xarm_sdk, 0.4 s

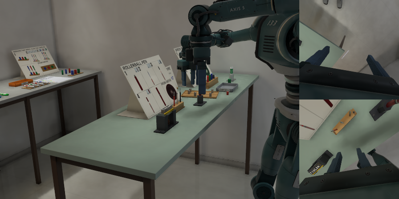R 436 -247 166, 1 1 -100, -80 -60 -1, 44. L 419 407 306, 0 0 -100, 0 100 0, 110. Base. Camera 487 1412 543, 9 -96 -27, -100 -8 -4
right.set_servo_cartesian([436.4, -247.0, 166.4, -179.4, -0.1, -53.2])
right.set_gripper_position(338)
left.set_servo_cartesian([418.7, 406.9, 306.4, -179.9, 0.0, -179.9])
left.set_gripper_position(850)
base.move(0.0, 0.0, 0.0)

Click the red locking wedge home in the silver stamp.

right.set_servo_cartesian([374.7, -348.7, 178.5, -180.0, -0.1, -23.4])
left.set_servo_cartesian([418.8, 407.0, 306.3, -180.0, 0.0, -179.9])
base.move(-0.1, -0.2, 0.0)
